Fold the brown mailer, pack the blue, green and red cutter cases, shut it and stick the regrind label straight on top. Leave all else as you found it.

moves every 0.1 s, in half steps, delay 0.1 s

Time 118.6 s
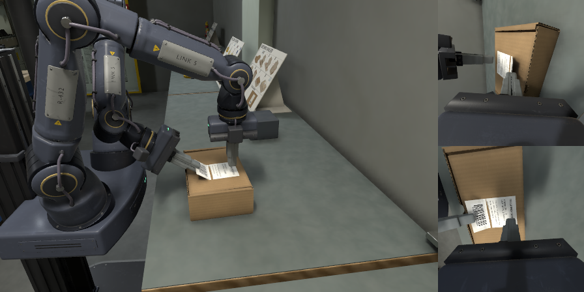C526 R506597413498599511599500515000e440505380 L485598412581557512444582491000e428508458

R496532510
R499516502
R499508502 L499500502500500500511
hold
hold
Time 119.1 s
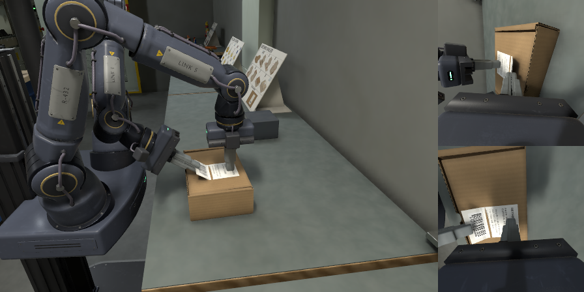C526 R505601415499599510599499515000e443505383 L485598412581557512444582491000e428508458

hold
hold
hold
R492500501 L486496504
R479486497 L465492507
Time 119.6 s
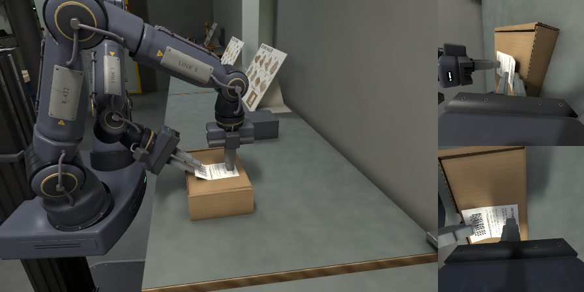C526 R505601415499599510599500515000e442505383 L485598412581557512444582492011e428508458

R464482495 L448488521500500503505
R451488495 L446482541499500507500
R459504496 L456478563498500511513
R474518499 L465476580498500514500
R492520501 L469476587498500517508
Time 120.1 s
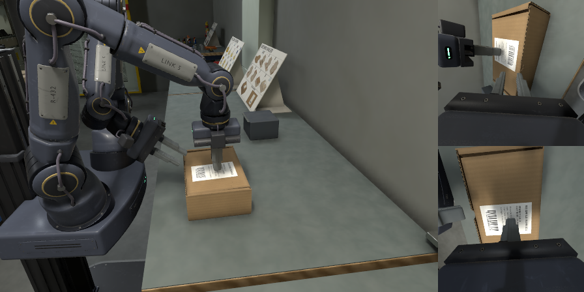C526 R496600414499599510599499515000e436503379 L474594422578562511439579491024e423503468

R497512500 L469474590498498517500
R492500501 L469474590498498517508
R479488497 L471476589498500517500
R461482496 L477480570498500514500
R451488495 L485488535
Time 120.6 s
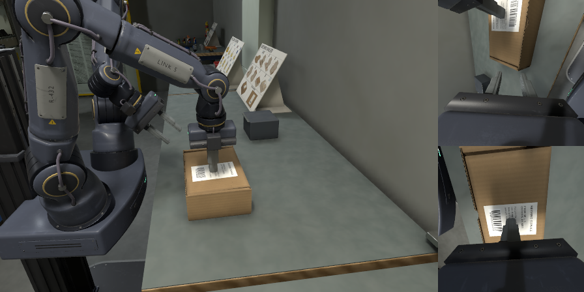C526 R493600413499599510599500515000e434503378 L466588445568573509428568489040e415498498

R460504494
R477518496
R490520499
R497512500
R498490496500500500510
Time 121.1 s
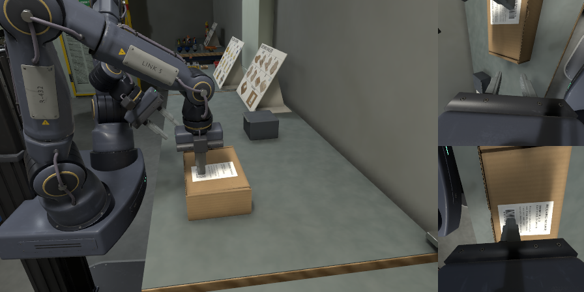C526 R487602412499599510599499515000e429502375 L465587447566574510426567489040e413499504

R498456490502500501506
R499434470503500497515
R500438445505500491500
R501454426506500490517
R500460418508500491500
